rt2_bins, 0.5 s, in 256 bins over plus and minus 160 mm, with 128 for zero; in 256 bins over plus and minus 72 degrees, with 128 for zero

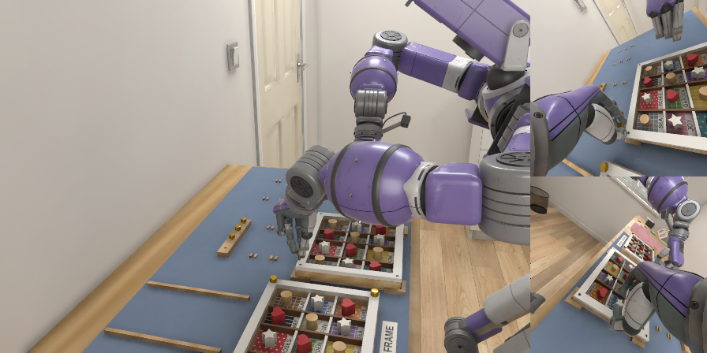R 358 68 86, 0 0 -100, -1 100 0, 12, tips 17 28 107, 17 66 108, 7 44 74, -10 40 66. L 471 294 74, 0 0 -100, -58 82 -1, 5, tips 15 -37 124, 24 -56 125, 6 -57 125, -10 -44 55. Base. Camera 289 1052 531, 29 -89 -37, -96 -29 -5

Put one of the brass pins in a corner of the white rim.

0 128 128 128 128 128 128 224 128 128 128 128 128 128 128 128 128 128 128 128 127 129 124 128 129 127 255 128 128 128 128 128 128 128 128 128 128 128 128 128 128 128
